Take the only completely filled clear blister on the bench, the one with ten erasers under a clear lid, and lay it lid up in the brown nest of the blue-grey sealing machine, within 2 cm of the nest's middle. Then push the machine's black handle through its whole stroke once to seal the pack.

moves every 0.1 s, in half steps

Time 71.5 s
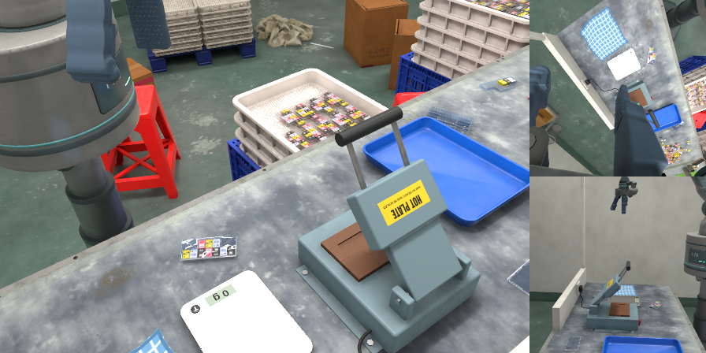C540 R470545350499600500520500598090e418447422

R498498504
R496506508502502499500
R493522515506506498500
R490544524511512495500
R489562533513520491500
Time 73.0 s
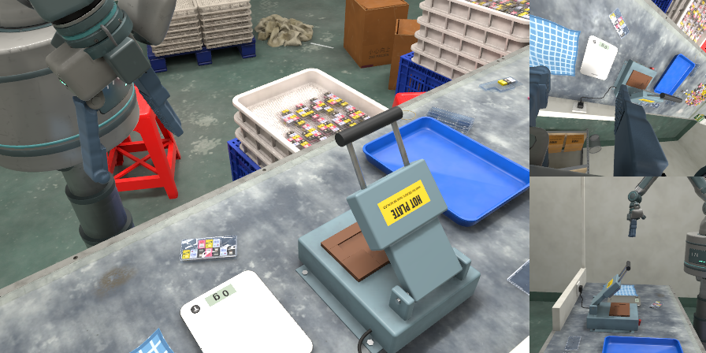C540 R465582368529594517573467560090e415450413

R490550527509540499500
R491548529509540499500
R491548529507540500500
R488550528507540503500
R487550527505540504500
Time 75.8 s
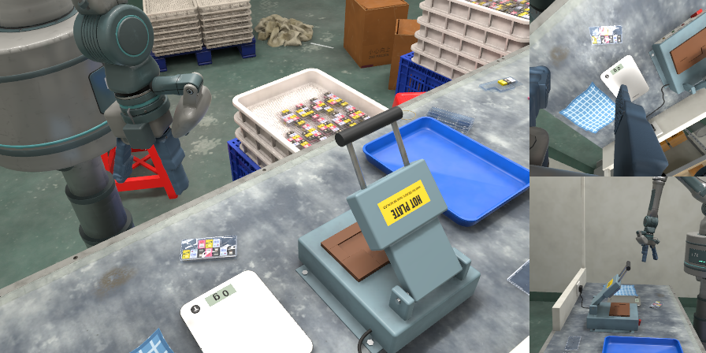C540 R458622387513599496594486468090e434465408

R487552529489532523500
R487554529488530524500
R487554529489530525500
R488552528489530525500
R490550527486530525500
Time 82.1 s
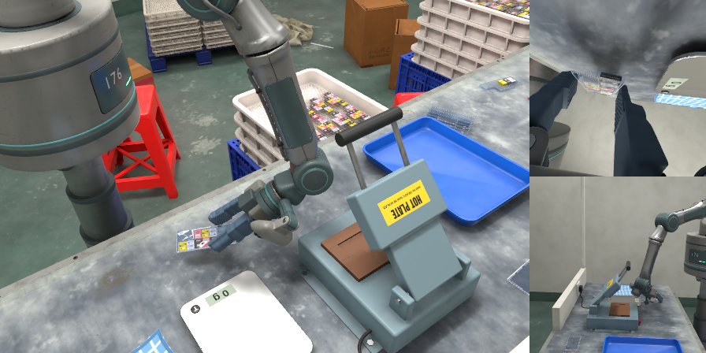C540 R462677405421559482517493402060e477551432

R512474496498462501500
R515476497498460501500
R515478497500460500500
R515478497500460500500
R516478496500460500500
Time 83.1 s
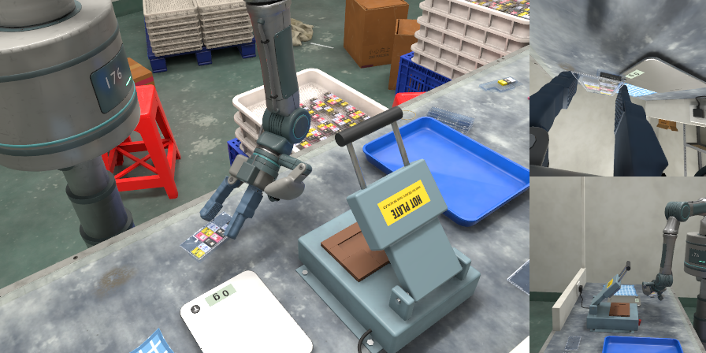C540 R471667403453559435577493437060e484536448

R518486497498460501500
R519486499500460500500
R520486498500460500500
R520486498500460500500
R519486499500460500500
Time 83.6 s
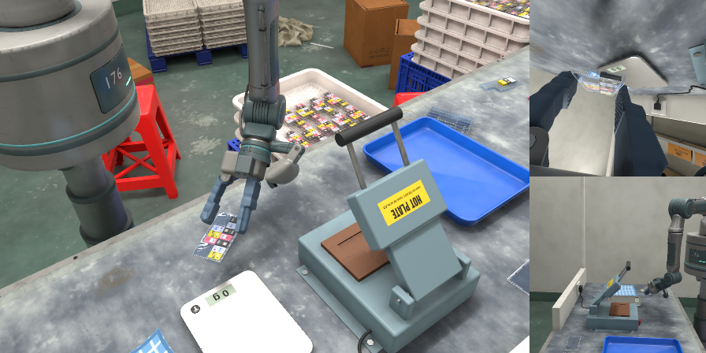C540 R477665402478559422594493468060e485532453

R519486499500460500500
R519488499499460498500
R520488500499460498500
R520488500500460500500
R520488500500460500500
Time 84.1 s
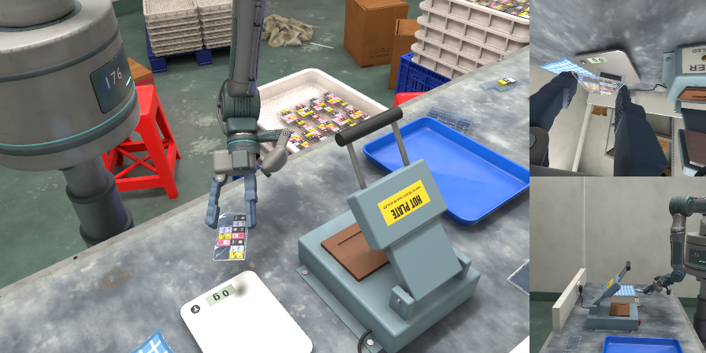C540 R482662402506559420600493502060e485529453

R520490500500462500500
R518490502500462500500
R518490502500464500500
R516492501499470498500
R511494502499478498500
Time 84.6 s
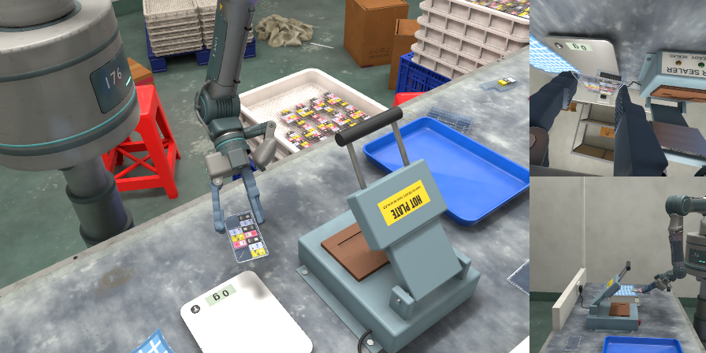C540 R487660402529559425595493531060e484529448

R504496502500486500500
R500496500
hold
hold
hold
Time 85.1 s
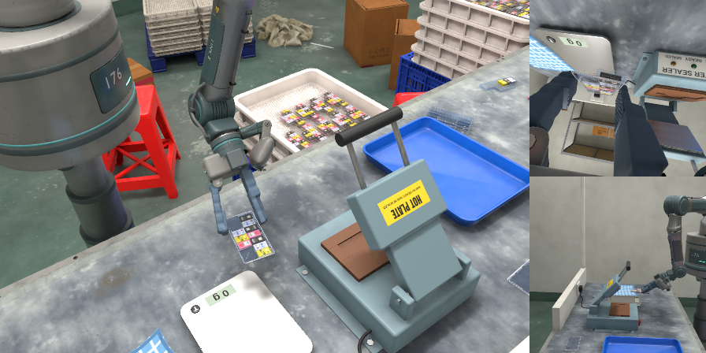C540 R488660402535559428592493539060e483529445

R503496500499492498500
R508494501499482498500
R513492501498472501500
R516490501498466501500
R518490504500462500500
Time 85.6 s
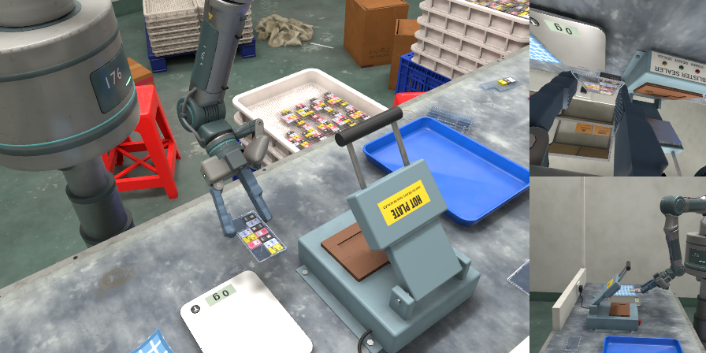C540 R491659403549559435582493556060e482529439

R518492504502460499500
R520490503500458500500
R521490502500458500500
R521490505500458500500
R519492506500458500500
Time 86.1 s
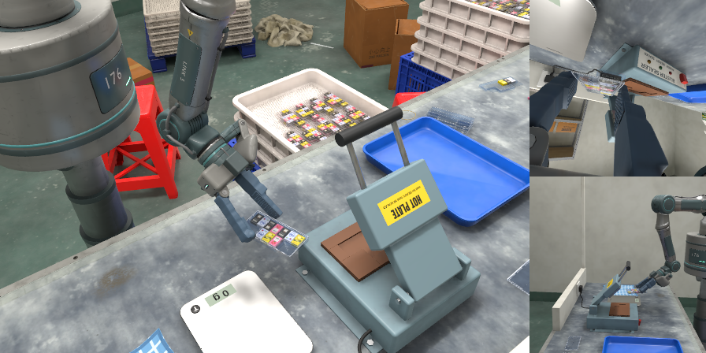C540 R496657404568559457558493581060e475528422

R519492506500458500500
R520492503500458500500
R520490503500456500500
R520492503500456500500
R521492505500458500500
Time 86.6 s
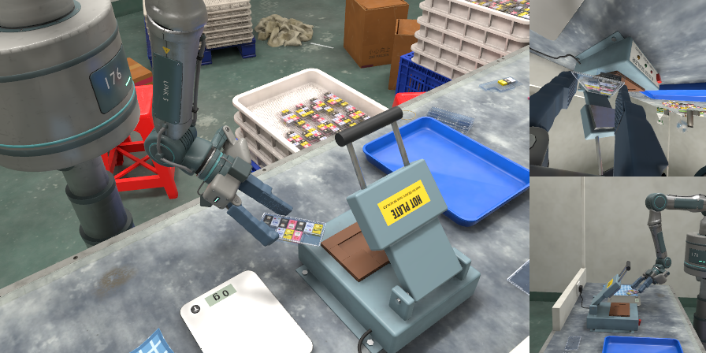C540 R501656404578559481528493596060e465525406

R521492505500458500500
R521492505500458500500
R520492503500458500500
R520492503500458500500
R520490503500458500500
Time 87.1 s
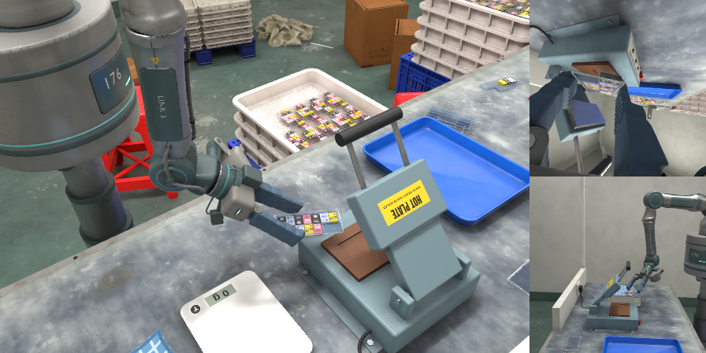C540 R507654405580559513489493599060e457522397

R520492503500458500500
R521492502500458500500
R522494499500458500500
R523494498500460500500
R524494495500462500500
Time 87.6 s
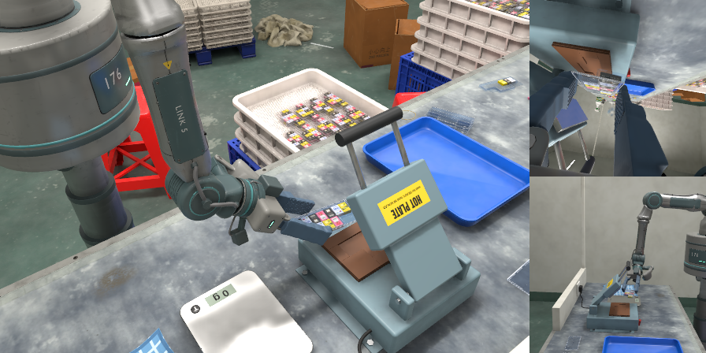C540 R513654404570559540455493589060e453522393

R525494490500468500500
R524498482498480501500
R522500479
R515498487
hold
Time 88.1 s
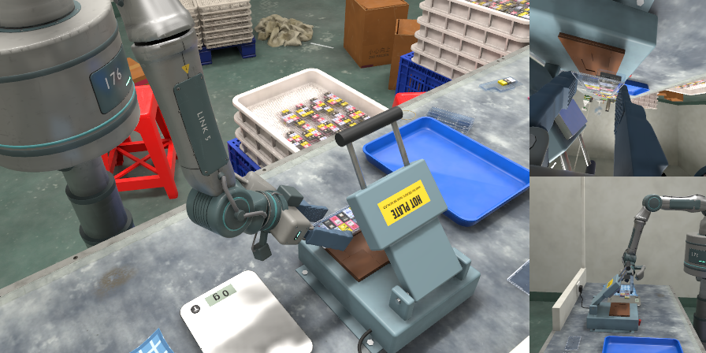C540 R518654400564560548445493583060e454526393

hold
hold
hold
R511504505502498499500
R523512508502498496500
R539524514504498495500
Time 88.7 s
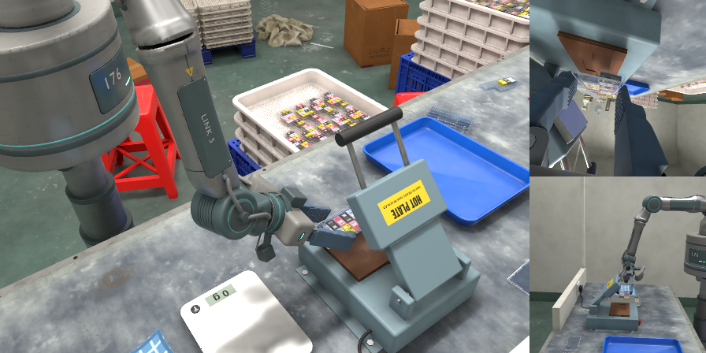C540 R521655400564558549444492582060e454528394

R551532515505500494500
R556536516504500495500
R552536514502500496500
R538530512
R523526508
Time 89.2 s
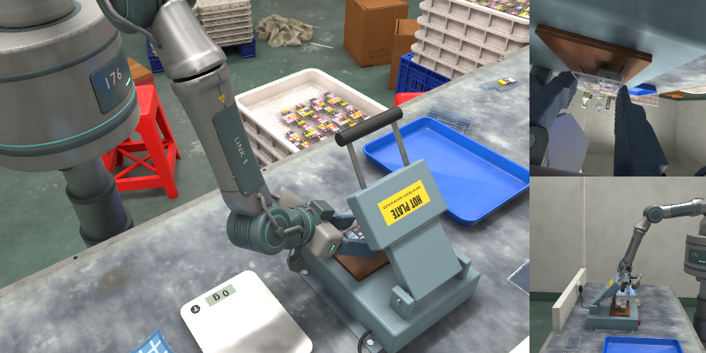C540 R533664404566555552443492581060e459544399

R511516505499502498500
R504510502
R497506500
R494502499498500501500
R496504501497500507500
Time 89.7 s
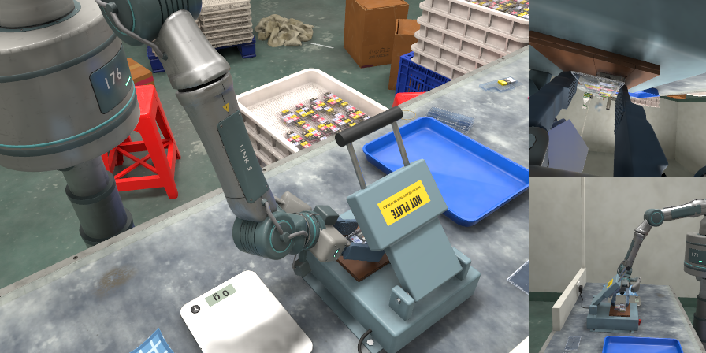C540 R535667404566555551443493582060e459547400

R497506502495502511500
hold
hold
hold
R497502502500500500500
R497500502496500498500
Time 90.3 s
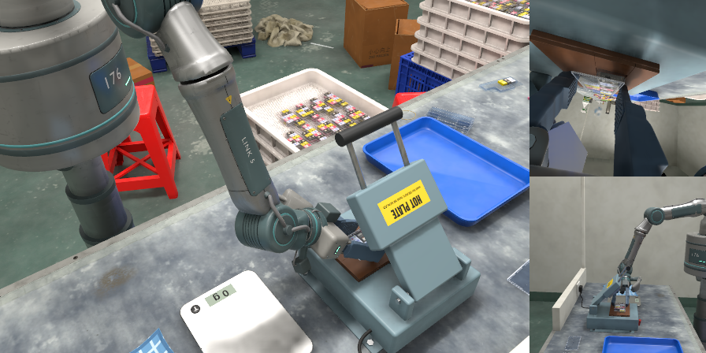C540 R535668404565558549443494582060e460545401

R497502502495500496500
hold
R497504502497498500500
hold
hold
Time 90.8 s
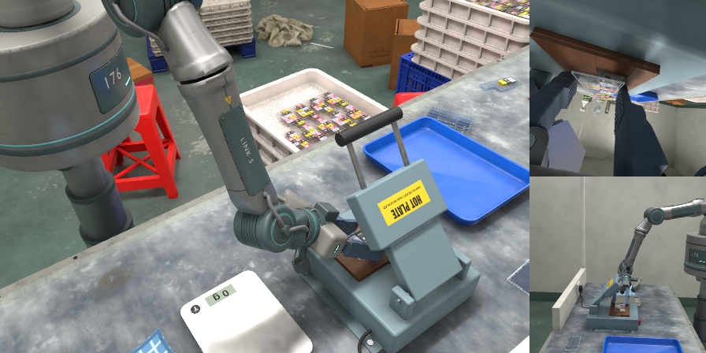C540 R535668404566558548443497582060e460545401

R497500502501502502500
R496496501505502504500
R497496500504500505500
R498496501501500504500
R500496503496500505500
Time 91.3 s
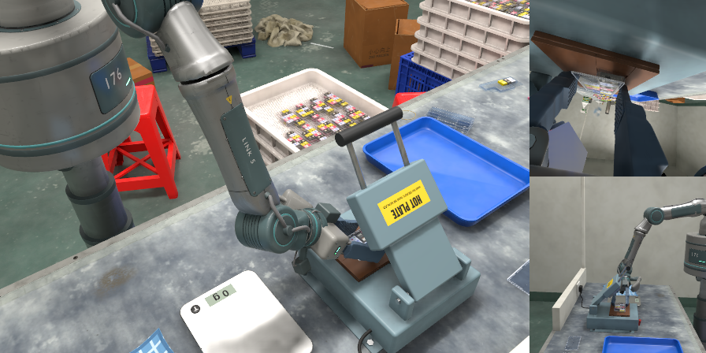C540 R535668403564559549443494582060e460545401

R498498504496500505500
hold
hold
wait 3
R499498506
hold
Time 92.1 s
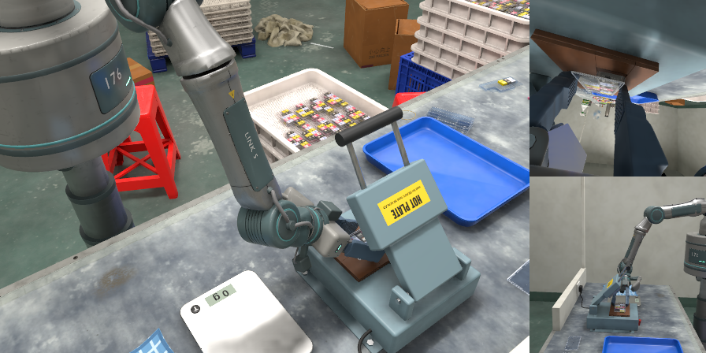C540 R535668404563561548444494582060e460543401

hold
hold
R498498504500500500511
hold
hold
hold
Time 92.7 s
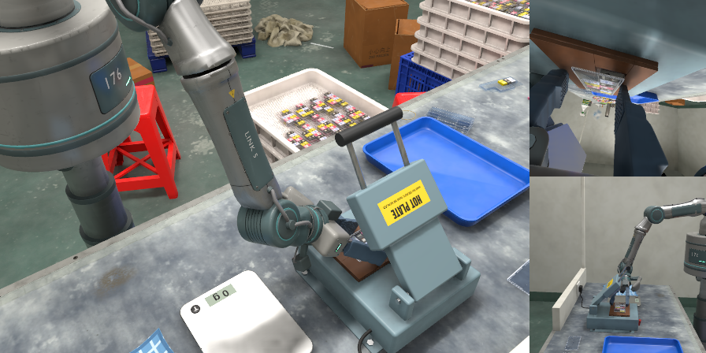C540 R535668404563561548444494582071e461543401

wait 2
R490488503
R477476502
R455460493500502500500
R439448484501506502460
R436436477504518505460
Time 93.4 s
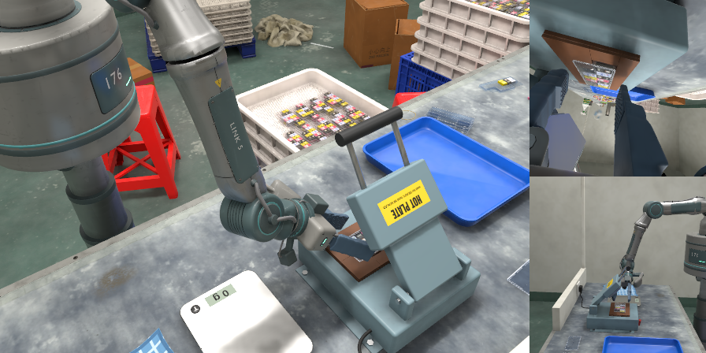C540 R527661402564561547445493583071e458534398

R445426475506530508460
R461422476509536509500
R475422476509538509460
R488426477510538510468
R495428476510538510500
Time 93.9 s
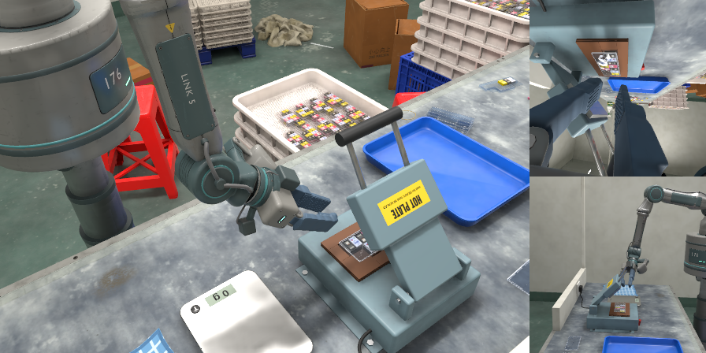C540 R518643396571564530473484595015e453510396

R502432476509536509500
R506434474507538510500
R508438474507538510500
R512438476509538509500
R518440477509538509500
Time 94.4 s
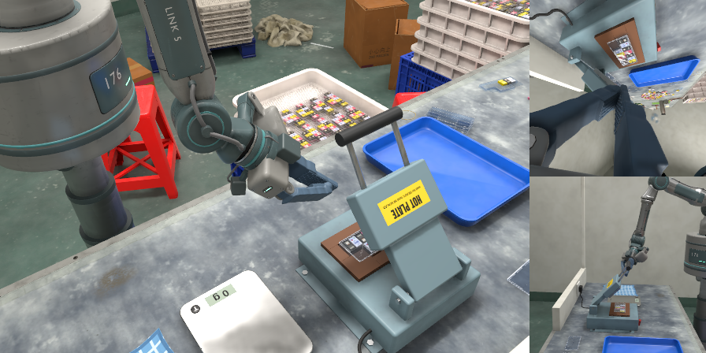C540 R520628389572568511507477597000e452493402

R524440478509538509500
R529442482507538510500
R537444486507538510500
R545446494507538510500
R551452505509538509500
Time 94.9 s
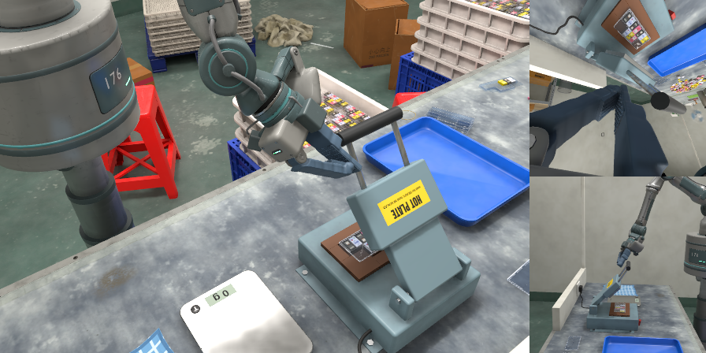C540 R528614384567574493540472587000e453479413

R556462523507538507500
R558476542506538508500
R559490561506534508500
R553502570505526506500
R540510562502516503500
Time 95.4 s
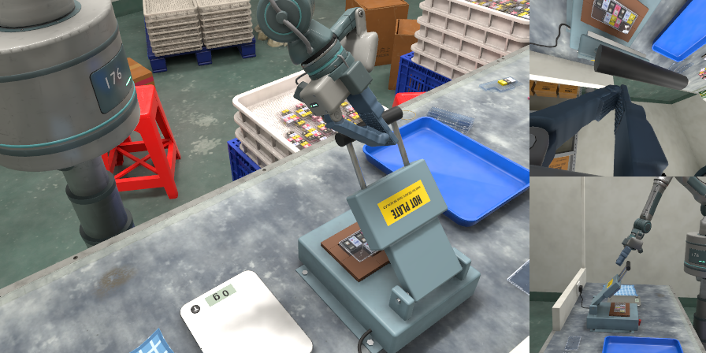C540 R543610395557579479566471569000e461477430

R527508545
R512504523
hold
hold
hold
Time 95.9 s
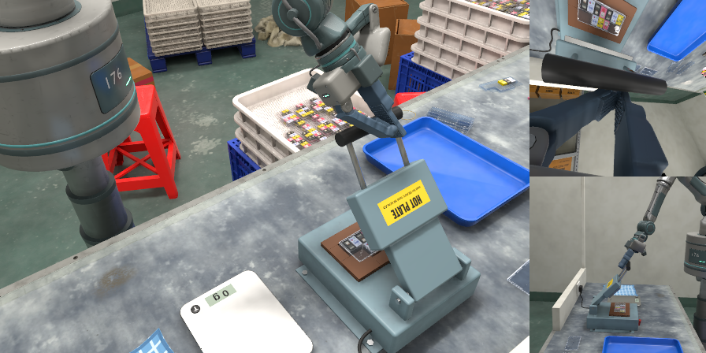C540 R547611401556580477568471568000e464478434

hold
hold
R499496498
hold
hold
hold
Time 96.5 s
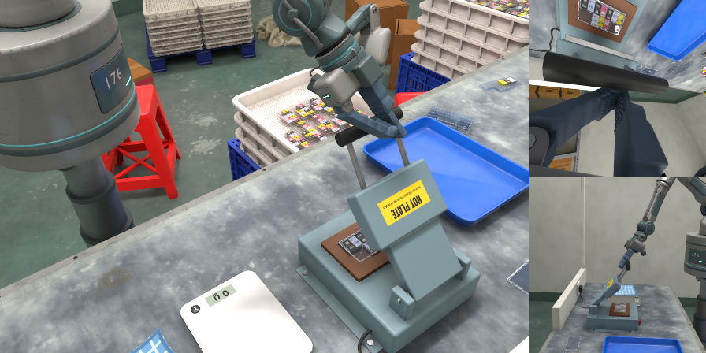C540 R547611400556580477568471567000e464478434

R489508513
R482522526498500497500
R473540541491500494500
R465552550486500491500
R463562554482500488500
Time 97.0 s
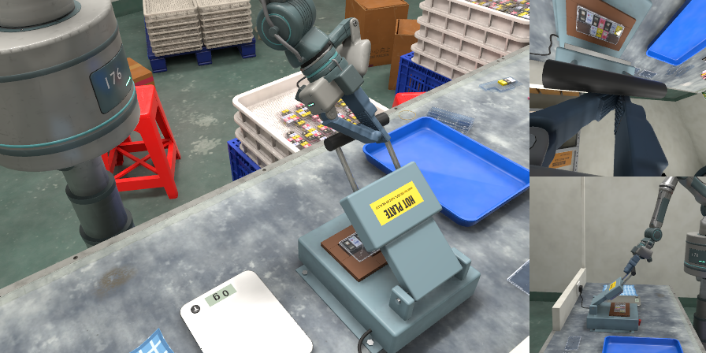C540 R542620408560575473567473569000e468482437

R461568552481500487500
R465574547481500487500
R467578543481502487500
R471580538481502487500
R473584534481500487500
